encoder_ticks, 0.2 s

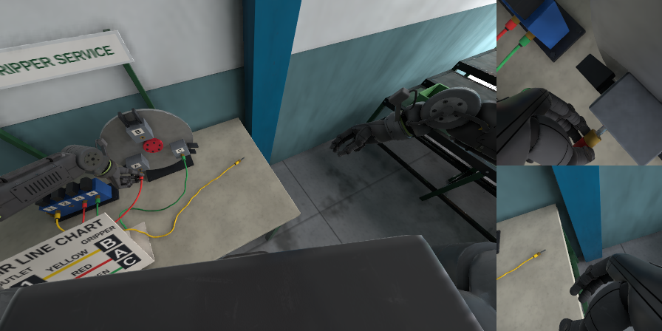R joints 93 98 -93 127 -73 62 -120, 365 -282 346, -27 71 -65, 83 -17 -53, 27, tips 13 19 104, 20 59 106, 5 59 105, -8 34 55, -18 33 50. L joints 57 70 -82 89 83 -60 127, 482 384 126, 27 -65 -72, 19 -69 70, 9, tips 11 -27 104, 19 -49 105, 5 -49 105, -9 -36 47, -18 -35 43. Torso joints 866. Base. Camera 120 -8 702, 53 -6 -84, -12 -99 0
3102,3161,995,3497,1221,2748,683,27,13,19,104,20,59,106,5,59,105,-8,34,55,-18,33,50,2698,2849,1115,3058,2995,1367,3489,9,11,-27,104,19,-49,105,5,-49,105,-9,-36,47,-18,-35,43,866,0,0,2048

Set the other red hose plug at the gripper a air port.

3102,3157,994,3494,1221,2748,684,27,13,19,104,19,60,105,5,59,105,-8,34,54,-18,33,50,2699,2843,1117,3052,2979,1381,3494,0,14,-48,97,18,-41,102,4,-37,100,-9,-36,47,-18,-35,43,866,0,0,2048
